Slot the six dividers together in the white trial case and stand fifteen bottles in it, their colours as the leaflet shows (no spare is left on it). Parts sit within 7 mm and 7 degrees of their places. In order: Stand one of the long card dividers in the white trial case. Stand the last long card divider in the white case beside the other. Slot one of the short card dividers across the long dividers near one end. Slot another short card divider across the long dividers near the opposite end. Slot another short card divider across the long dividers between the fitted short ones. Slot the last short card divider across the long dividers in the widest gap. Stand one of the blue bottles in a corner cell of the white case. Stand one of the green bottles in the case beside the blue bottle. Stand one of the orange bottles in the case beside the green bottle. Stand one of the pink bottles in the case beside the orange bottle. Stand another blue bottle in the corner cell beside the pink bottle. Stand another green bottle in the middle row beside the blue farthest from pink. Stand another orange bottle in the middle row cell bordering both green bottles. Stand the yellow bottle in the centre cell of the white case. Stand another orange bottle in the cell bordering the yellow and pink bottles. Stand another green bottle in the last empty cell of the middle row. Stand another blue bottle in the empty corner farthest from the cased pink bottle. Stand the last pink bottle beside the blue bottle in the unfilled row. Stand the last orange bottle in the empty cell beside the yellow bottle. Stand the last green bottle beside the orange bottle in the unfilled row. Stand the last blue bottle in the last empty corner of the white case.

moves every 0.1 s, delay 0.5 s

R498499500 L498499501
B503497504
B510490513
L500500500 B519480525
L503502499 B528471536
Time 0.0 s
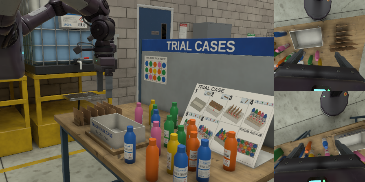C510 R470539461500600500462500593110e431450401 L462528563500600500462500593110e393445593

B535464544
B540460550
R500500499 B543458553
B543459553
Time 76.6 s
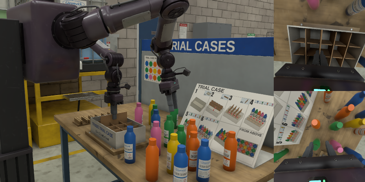C510 R540567510518598491454500411042e524461453 L471589544500600501557500418002e426484591

L498519500e505509495
L499517500
L499510500500500500516
L498505501
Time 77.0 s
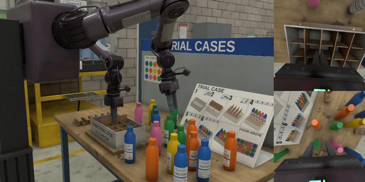C510 R540567510518598491454500411042e524461453 L471591544500600501557500418002e426486591

hold
hold
L499500500
hold
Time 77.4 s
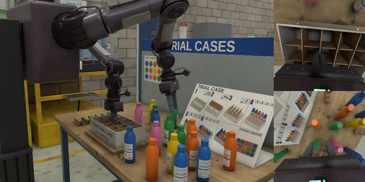C510 R540567510518598491454500411042e524462453 L471598544500600500557500418002e428489589

R498499502500500500496 L499497500
R493498511500498500500 L499486500
R487498523500495500500 L499472500500500499500
R481498534500492500500 L498461501501503499500
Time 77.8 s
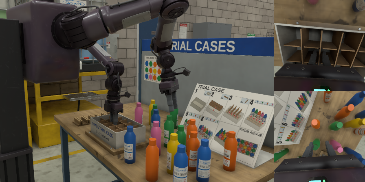C510 R540567510518598491454500411042e524461453 L471599544500600501557501418018e428490589

R478497541500491500500 L497454504501506498500
R477496544500490499500 L493454514502508497500
R477498543500490500500e489500541 L488460525502510496500
R479504539500490500500 L482473536502509497500
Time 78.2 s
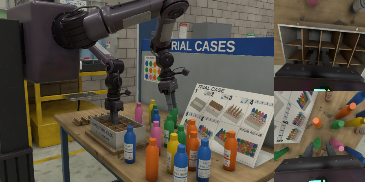C510 R539567514518598491456500410042e524461455 L471595544500600501557500418018e427488590

R482510533500490500500 L479486543501508497500
R489513518500493500500 L478494547501507498500e453493520
R496513505501497500500 L477497548501506498500e453494515
R500508498 L478497546501505498500
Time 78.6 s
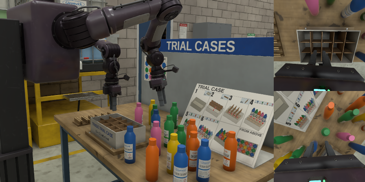C510 R528566534520598494471499404038e521461474 L468573551505600503546500411018e418473596

L478497546501505498500
R500499498 L478497547501506498500
L478497547501506497500
L478497547501506497500
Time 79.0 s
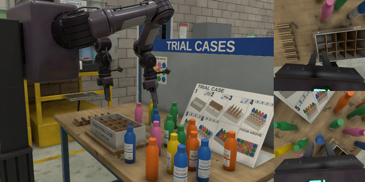C510 R523571544520598495481499402038e518464483 L460570569509600504537500407018e402470603

L478497547501506498500e462511498
L478497547501506498500
L478497546501505498500
L479497544501505498500
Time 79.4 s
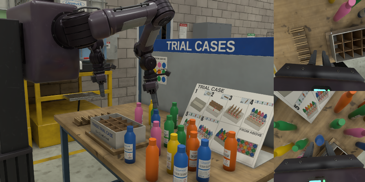C510 R524572543520598496482500402038e518465483 L450568590513599504529500404018e379469608

L481497541501506498500
L485497531501504498500
L491498519501502499500
L496498508
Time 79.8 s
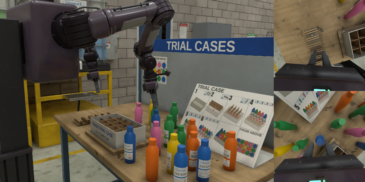C510 R523572544520598496481500402038e518465483 L440568611517598503521500402018e360474606

hold
Le502502501
hold
hold
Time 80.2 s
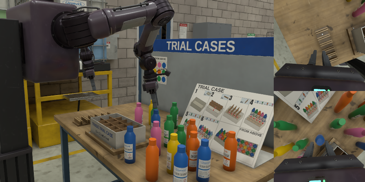C510 R523572544520598496481500402038e518465483 L432567628521598503514500401018e351476604

hold
hold
R500500498 L501499498
R500500497 L501499497
